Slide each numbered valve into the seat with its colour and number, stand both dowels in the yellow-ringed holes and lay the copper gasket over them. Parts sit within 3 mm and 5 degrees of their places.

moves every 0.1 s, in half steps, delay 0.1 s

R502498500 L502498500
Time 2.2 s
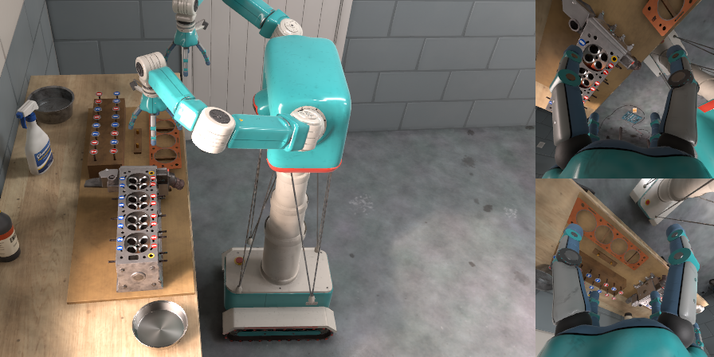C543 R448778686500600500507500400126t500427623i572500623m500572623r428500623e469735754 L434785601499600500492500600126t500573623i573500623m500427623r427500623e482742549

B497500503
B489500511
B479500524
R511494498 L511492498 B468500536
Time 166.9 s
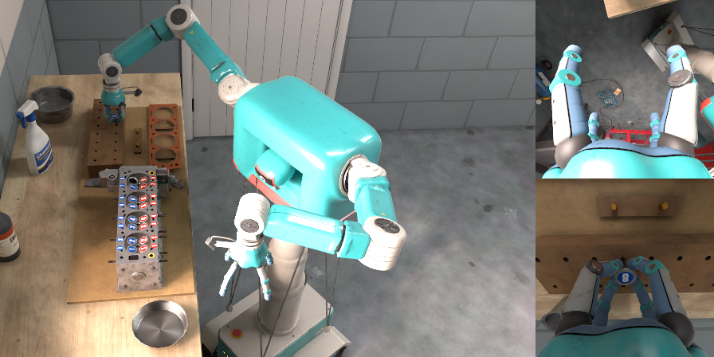C543 R385834676500600500441500419013t500488623i513500624m500515623r488500624e446746696 L510785464500600499433500574126t500573623i573500623m500427623r427500623e581743462

R502394498i494500499r507500499
R509388488500500502500t500498500i493500499r506500499
R519394469499500504500t500504499i493500496m500493497r507500496
R534422438496500507500t500511495i484500490m500484491r516500489
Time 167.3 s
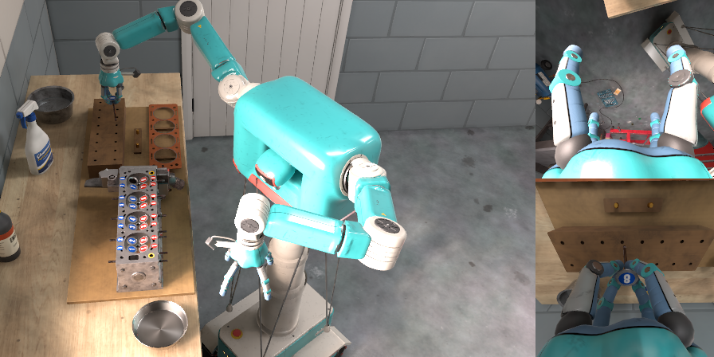C543 R386812675499600500441500419012t500488623i509500624m500514624r492500625e452740697 L510785465500600499433500574126t500573623i573500623m500427623r427500623e580743462

R546456412496500511500t500516491i477500483m500476486r524500482
R550478398496500511500t500515490i476500482m500477485r525500481
R553488395496500511500m500479486r524500482
R553494395495498513500t500513492i477500484r524500483e492508500
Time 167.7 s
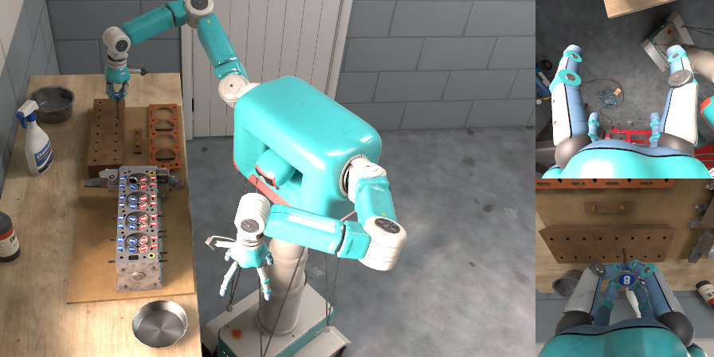C543 R395801657492600498441493419002t500493621i507500623m500509622r494500623e458736699 L510785464500600499433500574126t500573623i573500623m500427623r427500623e580743462

R553494395495498513500
R553494395495500513500
R555494395496500511500
R555492395496500511500
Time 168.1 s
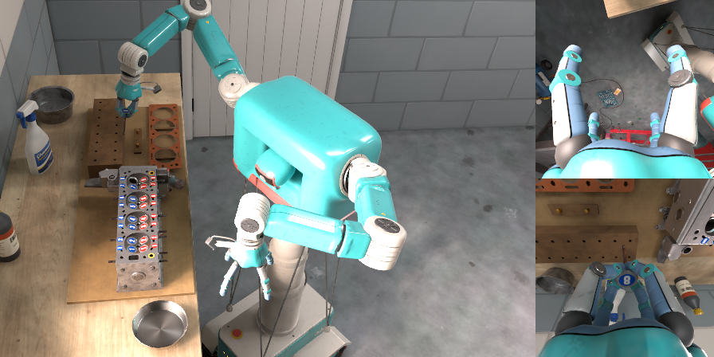C543 R406800634481598495443485419002t500494621i507500623m500509622r494500623e454738697 L510785465500600499433500574126t500573623i573500623m500427623r427500623e580743462

R553492395496500511500
R553494395495500513500
R553496395495500513500
R549502398496500511500
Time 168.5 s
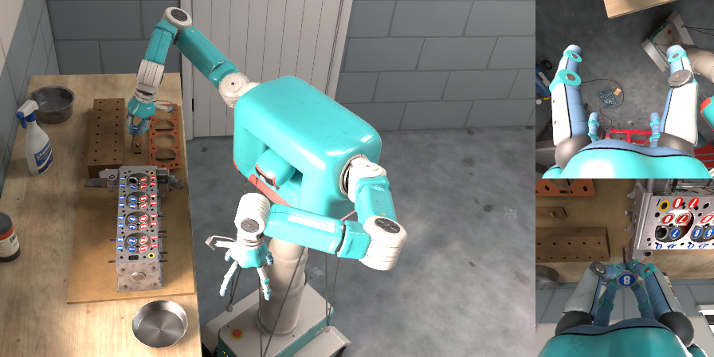C543 R417799611472596492445477419002t500494621i507500623m500509622r494500623e436748687 L510785465500600499433500574126t500573623i573500623m500427623r427500623e581743462

R542510409496500509500
R523524441496500507500
R504532474
R497522495i477499484r523499483
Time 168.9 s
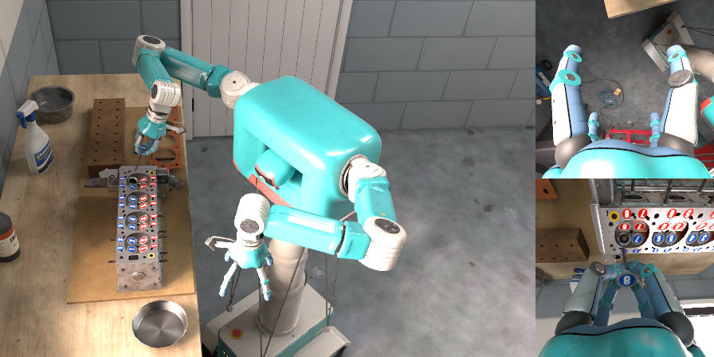C543 R425802592465593489448471420002t500494621i507500623m500509622r494500623e420760665 L510785464500600499433500574126t500573623i573500623m500427623r427500623e581743462

Ri477499484r523499483
Ri477499484r523499483
Ri477499484r523499483
Ri477499484r523499483
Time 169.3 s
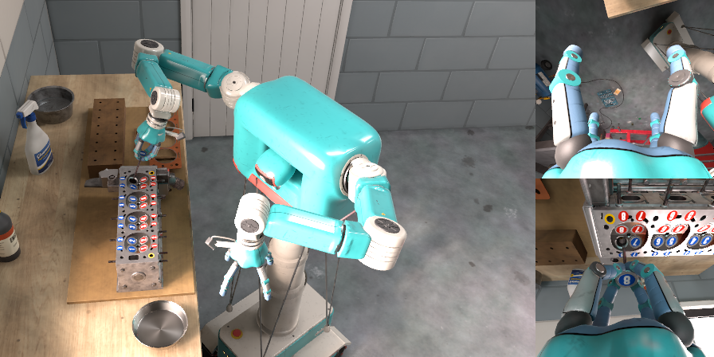C543 R425805591465593489448471420002t500494621i507500623m500509622r494500623e420762664 L510785464500600499433500574126t500573623i573500623m500427623r427500623e581743462

Ri477499484r523499483
R502496502i477499484r523499483
R501496504i477499484r523499483
Ri477499484r523499483
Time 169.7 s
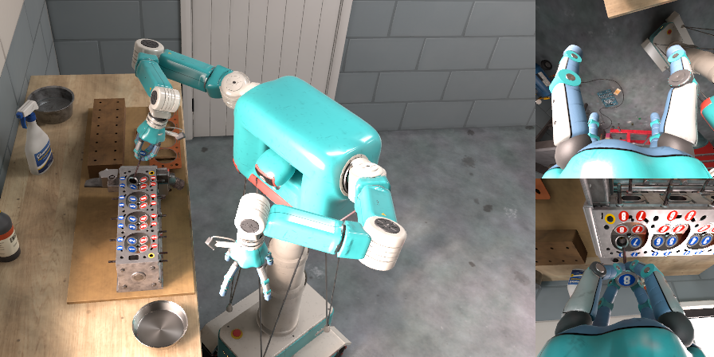C543 R425805591465593489448471420002t500494621i507500623m500509622r494500623e420762665 L510785464500600499433500574126t500573623i573500623m500427623r427500623e581743462

Ri477499483r523499483
Ri477499483r523499483
Ri477499483r523499483
R498506502i477499483r523499483
R494522501500502498500i477499484r523499483
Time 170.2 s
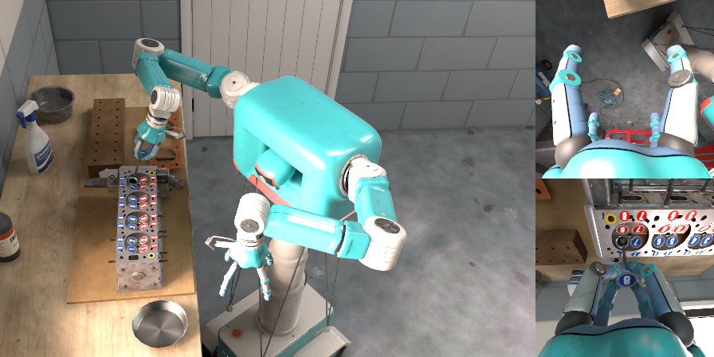C543 R424805591465593489448471420002t500494621i507500623m500509622r494500623e420762665 L510785464500600499433500574126t500573623i573500623m500427623r427500623e581743462

R488536499503502497500i477499484r523499483
R486546499i477499484r523499483
R484550499i477498483r523498483e500516508
R484554499i477498483r523498483e499520506
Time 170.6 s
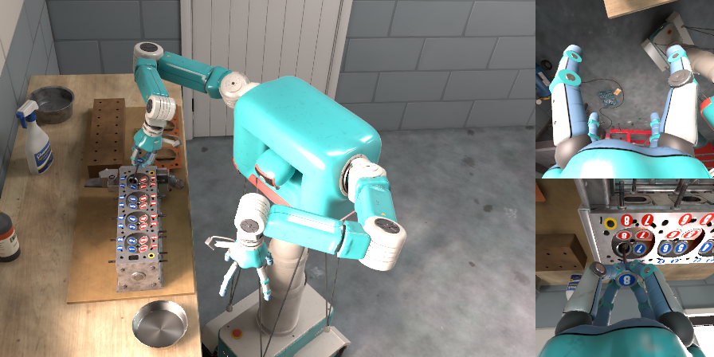C543 R422814591466594491447473420002t500494621i507500623m500509622r494500623e420766665 L510785464500600499433500574126t500573623i573500623m500427623r427500623e581743462

R488540499i477498483r523498483
Ri477498484r523498483
R502504502i477498484r523498483
Ri477498484r523498483
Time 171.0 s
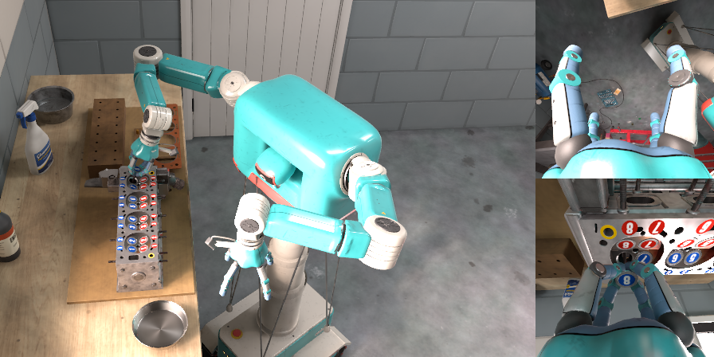C543 R419822591466594490447472420002t500494621i507500623m500509622r494500623e420769666 L510785465500600499433500574126t500573623i573500623m500427623r427500623e581743462

Ri477498483r523498483
R500498502t500507496i488499493m500489494r513499493
R500500500t500499500i499500500m500499500r501500500
R500502500t500499500i501500500m500501500r499500500
R500502500t500498500i502500500m500502500r497500500
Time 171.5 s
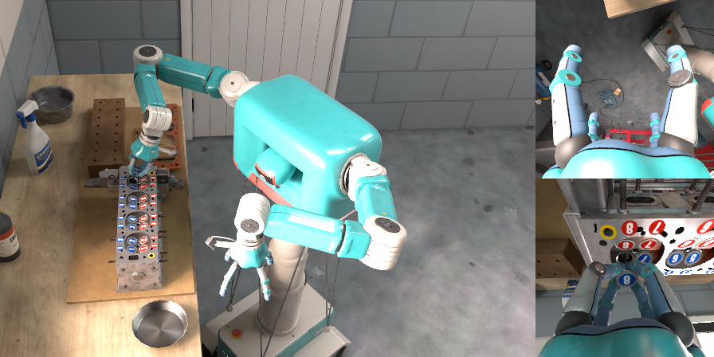C543 R419822591466594490447472420005t500492622i508500624m500510623r493500624e420769666 L510785464500600499433500574126t500573623i573500623m500427623r427500623e581743462

R500502502t500497499i503500499m500503499r497500499
R500500502t500492500i510500499m500508499r489500499
Rt500487501i515500499m500514500r484500499
R500498500i513500500m500512501r487500500
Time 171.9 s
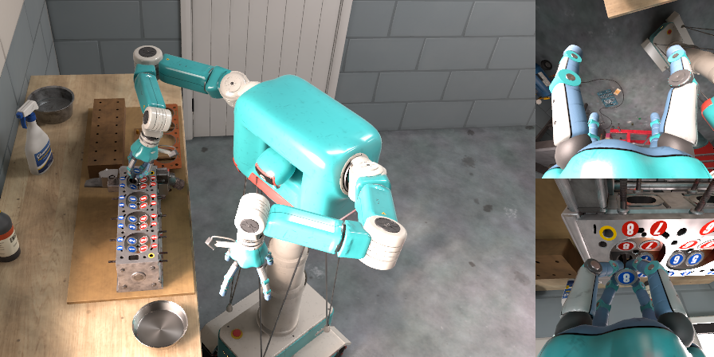C543 R419823591466594490447472420015t500486622i513500623m500515622r487500623e420770666 L510785464500600499433500574126t500573623i573500623m500427623r427500623e581743462

R503486505t500493501
R507464514t500497501i503500501m500502501
R503460544501500494500
R490480586503500488500t500499500
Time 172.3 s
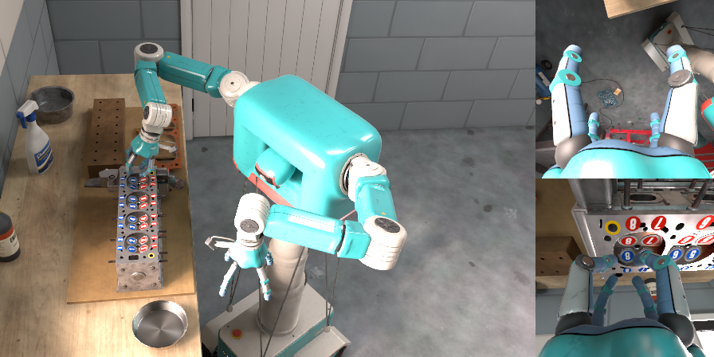C543 R419818593466594490447473420034t500477623i524500623m500525623r477500623e420767667 L510785464500600499433500574126t500573623i573500623m500427623r427500623e581743462

R479502616503500484500
R475518626504500482500
R476528622506500483500
R474536619506500483500
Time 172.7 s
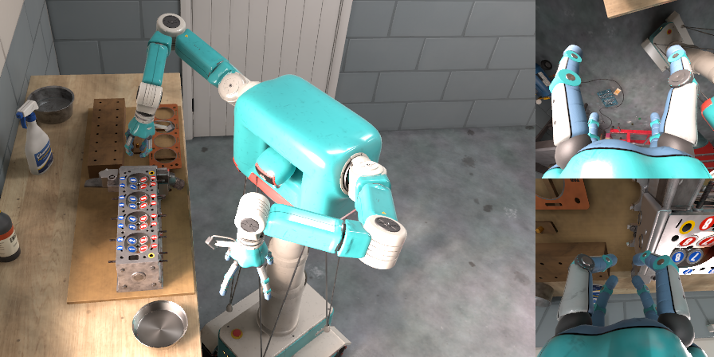C543 R415820618478597493444482419034t500477623i524500623m500524623r477500623e435752688 L510785465500600499433500574126t500573623i573500623m500427623r427500623e581743462

R473544617503500484500
R473552617505502485500
R476556613505500485500
R476558611505500485500
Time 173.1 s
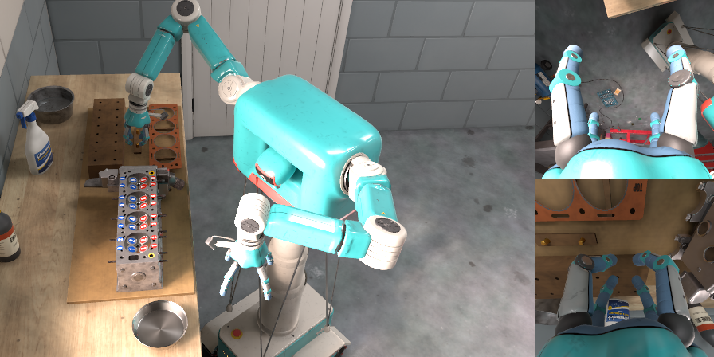C543 R410831643491600497441492419034t500476623i524500623m500524623r476500623e449739695 L510785465500600499433500574126t500573623i573500623m500427623r427500623e581743462

R479562600505500487500
R484566572502500490500
R491554543501500494500
R498532518
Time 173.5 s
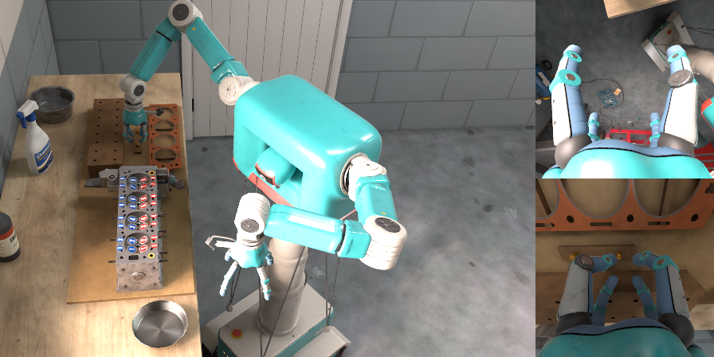C543 R406845662500600499441499420034t500476623i524500623m500524623r476500623e448741695 L510785465500600499433500574126t500573623i573500623m500427623r427500623e581743462

R501514504
hold
hold
hold
hold
